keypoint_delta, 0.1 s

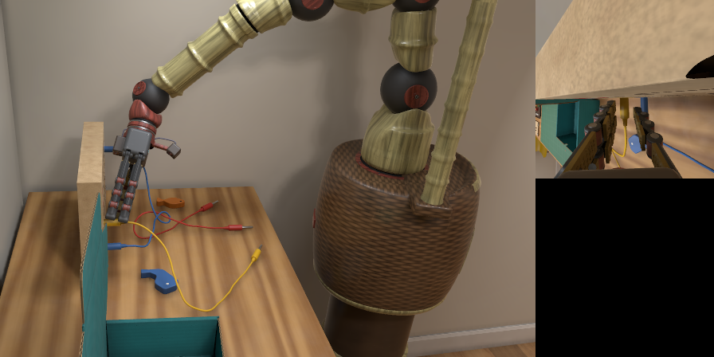R -252 596 981, -10 71 -70, -20 68 71, 28. Camera 734, 5 44 90, 99 -10 0

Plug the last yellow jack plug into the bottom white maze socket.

R505482518
